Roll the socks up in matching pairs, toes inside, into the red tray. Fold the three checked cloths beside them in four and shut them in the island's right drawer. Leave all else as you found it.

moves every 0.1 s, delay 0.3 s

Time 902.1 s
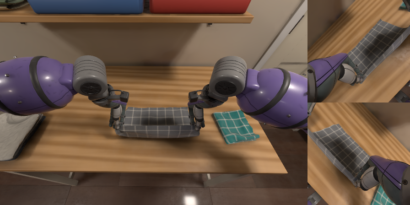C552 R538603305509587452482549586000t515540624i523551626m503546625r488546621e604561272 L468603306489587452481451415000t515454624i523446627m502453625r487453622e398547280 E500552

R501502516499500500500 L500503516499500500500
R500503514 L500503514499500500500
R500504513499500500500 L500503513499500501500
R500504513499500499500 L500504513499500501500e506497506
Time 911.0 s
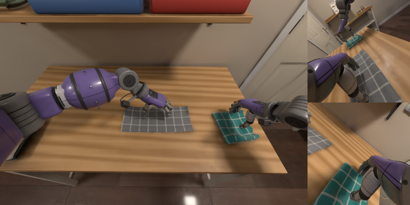C552 R590617321500600501487499599060t515509624i521584625m504584625r488585622e626539236 L504619328500600500400500501080t515501624i521406625m504406626r488406622e419562289 E500552

R500506500
R500512500
R499516500
R499516500
R500514500
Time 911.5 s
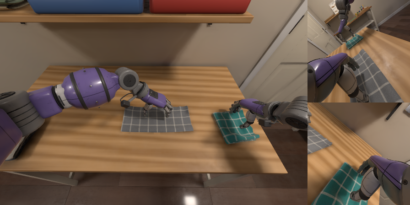C552 R590619321500600501487499599060t515509624i521584625m504584625r488585622e626540236 L504619328500600500400500501080t515501624i521406625m504406626r488406622e419562289 E500552

R500511500
hold
R500502500
hold
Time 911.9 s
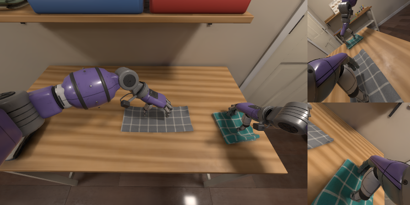C552 R590625321500600501487499599060t515509624i521584625m504584625r488585622e625544237 L504619327500600500400500501080t515501624i521406625m504406626r488406622e419562289 E500552

hold
hold
R498501495500496500500m500501500
R496501491500492500500
R495501489500490500500t500499501
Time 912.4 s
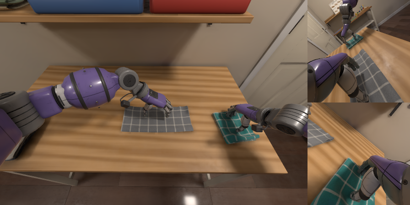C552 R590626321500600501487499599060t515509624i521584625m504584625r488585622e625544237 L504619328500600500400500501080t515501624i521406625m504406626r488406622e419562289 E500552

R495501489499490500500
R495501489499490500500
R494501489500490500500m501500501
R494501488500490500500i501500500
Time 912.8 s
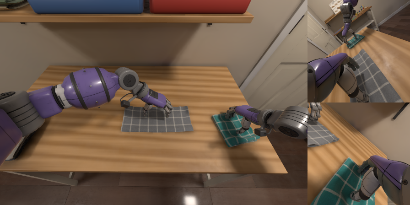C552 R589626318500600501476499597060t515510624i521585625m504585625r488585622e625541236 L504619328500600500400500501080t515501624i521406625m504406626r488406622e419562289 E500552

R495501488499490500500
R495501489499490500500m500499500
R495501489500490501500t500501500i500498500r500496500
R494501488500490501500t501506499i499495500m500497499r500495500
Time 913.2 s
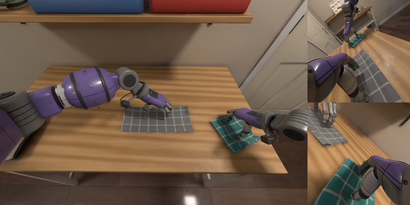C552 R586626314500600501463499593061t515509625i521585625m504585626r488585622e626539235 L504619328500600500400500501080t515501624i521406625m504406626r488406622e419562289 E500552

R494501488499490500500t501510499i499494500m500497499
R494501489499490500500i500494500m500496500r500496500
R495501490500491500500t500504500i500495500m500496500r500494500
R497501493500494500500m500496500r500494500
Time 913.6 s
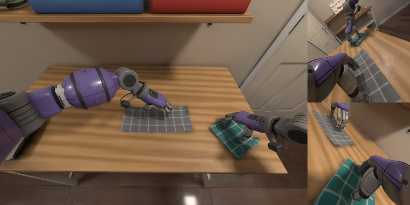C552 R584626309500600501450499587055t515513624i521582625m504583625r488581622e626537233 L504619327500600500400500501080t515501624i521406625m504406626r488406622e419562289 E500552

Ri500497500m500496500r500495500
Rr500496500
Ri500498500m500498500
Rm500498500r500498500
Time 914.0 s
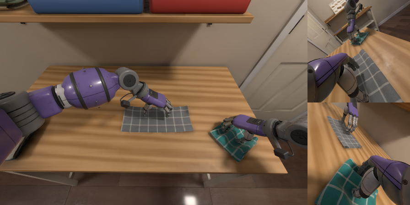C552 R583626306500600501441499581044t515519624i521577625m504578625r488574622e627536233 L504619328500600500400500501080t515501624i521406625m504406626r488406622e419562289 E500552

Rr500498500
Ri500498500
hold
R499501498500498500500m500499500
R497500493500493500500r500499500
R496500489500490500500
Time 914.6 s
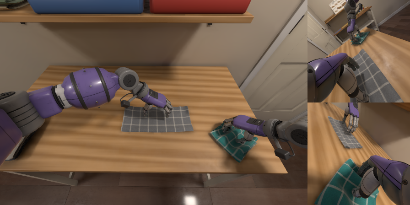C552 R583626306500600501441499581041t515519624i521575625m504575625r488570622e627536233 L504619327500600500400500501080t515501624i521406625m504406626r488406622e419562289 E500552

R495501488500489500500
R494501488500489500500
R494501488499489500500
R494500488499489500500
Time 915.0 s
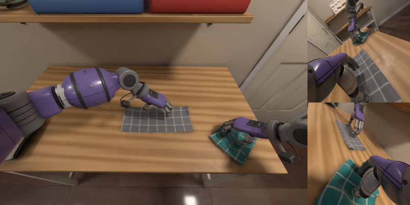C552 R581626302500600501432499573040t515519624i521574625m504574625r488569622e627535232 L504619328500600500400500501080t515501624i521406625m504406626r488406622e419562289 E500552

R494500488500489500500
R494501488500489500500
R495501488500489500500
R495500488499489500500
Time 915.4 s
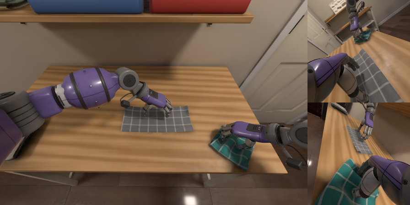C552 R579626297500600501421499561040t515519624i521574625m504574625r488569622e627534231 L504619327500600500400500501080t515501624i521406625m504406626r488406622e419562289 E500552

R494501488499489500500
R495501488500489500500
R495500488500489501500
R497500488500489500500
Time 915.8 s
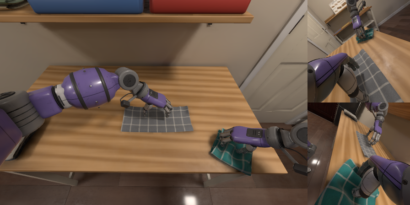C552 R576626292500600500412500547040t515519624i521574625m504574625r488569622e627533231 L504619327500600500400500501080t515501624i521406625m504406626r488406622e419562289 E500552

R498501488500489500500
R500501489500490500500
R500501488499489500500
R500501488499489500500
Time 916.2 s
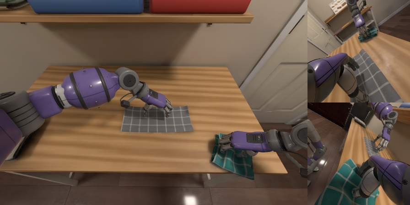C552 R575626287499600501406499533040t515519624i521574625m504574625r488569622e627532231 L504619327500600500400500501080t515501624i521406625m504406626r488406622e419562289 E500552

R500500488500489500500
R500500488500489500500
R500501488500489500500
R500501489500489500500
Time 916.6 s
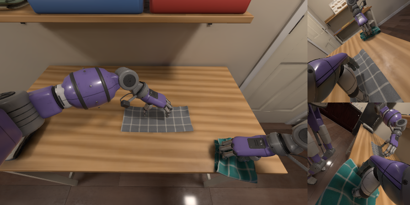C552 R575626282499600500402499518040t515519624i521574625m504574625r488569622e627532231 L504619327500600500400500501080t515501624i521406625m504406626r488406622e419562289 E500552

R500501488499489500500
R500500490499491500500
hold
hold
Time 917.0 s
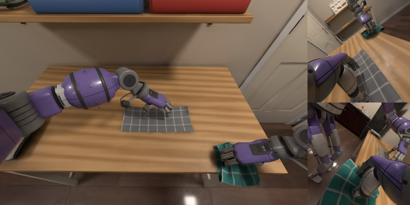C552 R575626277499600500400499502040t515519624i521574625m504574625r488569622e627532230 L504619327500600500400500501080t515501624i521406625m504406626r488406622e419562289 E500552

R500501500
hold
Rt500499500i500501500m500501500r500501500
R499500501t500493501i500507501m500507501r500510501
Rt500486501i500515501m500515501r500518501
R498501502t501484500i500517500m500517500r500521499
